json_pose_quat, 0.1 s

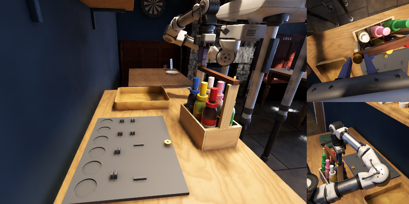R 493 205 313, 0 0 -100, 8 100 0, 36. Base. Camera 843 896 427, -16 -90 -40, -99 17 2
{"arm": {"position": [0.493, 0.205, 0.313], "rotation": [0.001, -0.041, -0.999, -0.001], "gripper": 0.036}, "base": [0.000, 0.000, 0.000]}

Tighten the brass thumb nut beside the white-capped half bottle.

{"arm": {"position": [0.493, 0.205, 0.312], "rotation": [0.001, 0.201, -0.980, 0.000]}}
